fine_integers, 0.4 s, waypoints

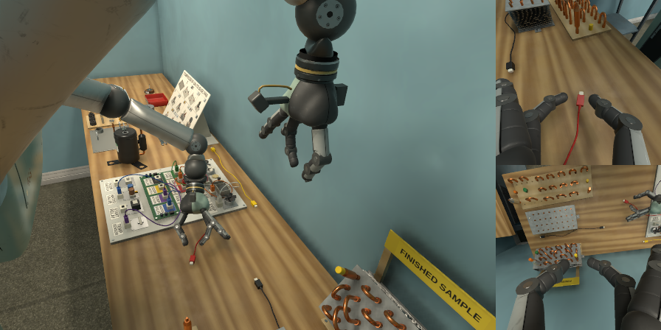R 539 -145 523, 0 0 -100, 0 100 0, 27, tips 0 -23 145, 23 103 129, 0 21 147, -23 103 129. L 427 195 69, -24 -74 -63, -93 36 -6, 32, tips 0 25 145, 23 -99 132, 0 -24 147, -23 -103 129. Base. Camera 268 -537 807, 34 78 -53, 92 -38 5
53862,-14465,52279,-13,-31387,51,2652,0,-2281,14466,2303,10267,12903,0,2141,14663,-2303,10267,12903,42670,19549,6885,13020,-19586,6914,3187,0,2524,14479,2303,-9901,13234,0,-2434,14661,-2303,-10297,12872,0,0,0

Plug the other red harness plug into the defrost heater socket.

53835,-14494,52279,-12,-31380,48,2673,0,-2288,14447,2303,10224,12910,0,2131,14668,-2303,10224,12910,42243,18987,1196,13026,-19630,6921,3161,0,2602,14563,2303,-10336,12805,0,-2451,14600,-2303,-10291,12879,6,5,-4
